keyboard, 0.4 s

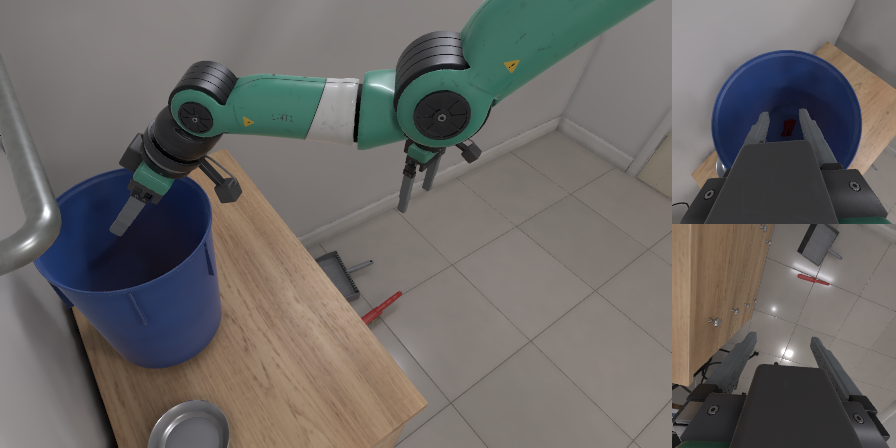R 200 625 654, 0 100 0, 66 0 75, 80. L -263 457 420, -58 81 7, 12 0 99, 44. Base. Camera 747, 4 74 67, 100 -6 0

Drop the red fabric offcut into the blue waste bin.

L> d50 r24 s3 i2 j9 z6
